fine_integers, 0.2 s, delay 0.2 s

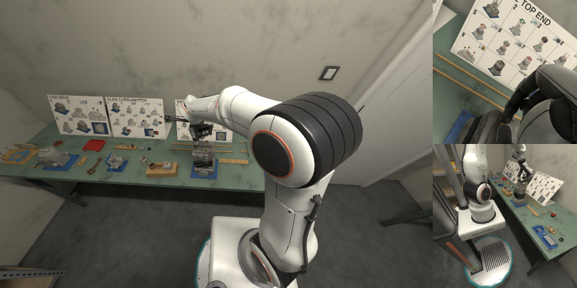R 534 289 1034, -21 2 -98, 97 -7 -21, 0, tips 24 54 154, 27 79 157, 9 64 89, -15 61 79, -31 59 72. Base. Head 3 49. Camera 19 162 1634, 65 3 -76, 5 -100 0
53366,28947,103356,-21768,-20232,2108,0,2427,5372,15407,2693,7879,15703,936,6405,8914,-1473,6104,7938,-3073,5913,7189,0,0,0,530,8625

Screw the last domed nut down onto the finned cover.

53176,28986,103254,-27399,-13942,654,0,2617,6235,15006,2815,6907,15137,937,6332,8878,-1499,6135,7917,-3006,5859,7265,3,1,0,530,8625
